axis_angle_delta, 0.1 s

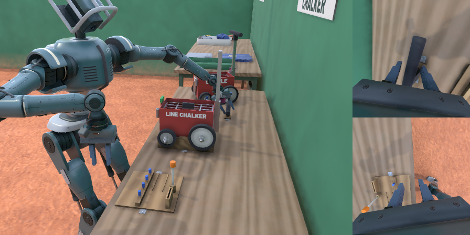R 426 -330 942, 6 -6 -100, -87 -50 -2, 38. L 479 688 802, 48 17 -86, -80 -31 -51, 50. Base. Camera 1085 -942 1459, -48 79 -38, 86 52 0

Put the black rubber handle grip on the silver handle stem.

left position: 0.0 0.0 0.0; gripper: 1.0
base: 0.0 0.0 0.0
